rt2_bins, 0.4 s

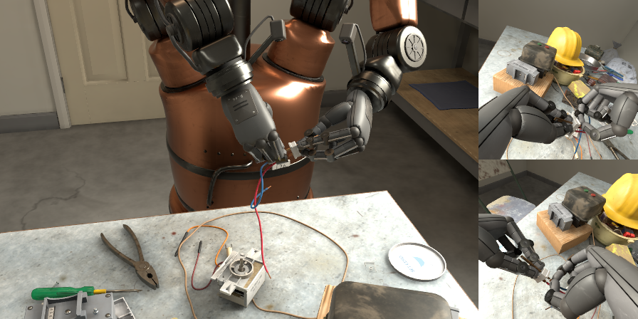R 516 -36 168, -21 49 -84, 97 -2 -25, 0, tips 14 33 90, 16 44 92, 5 38 52, -8 36 47. L 518 -2 180, -1 -91 -42, -97 -8 21, 0, tips 13 -33 105, 20 -42 105, 5 -42 104, -8 -36 48. Camera 1094 -199 519, -85 15 -51, 18 98 0

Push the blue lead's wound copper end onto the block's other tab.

0 128 128 128 128 128 128 255 128 128 128 128 128 128 128 128 128 128 128 128 128 127 128 128 128 128 255 128 128 128 128 128 128 128 128 128 128 128 128
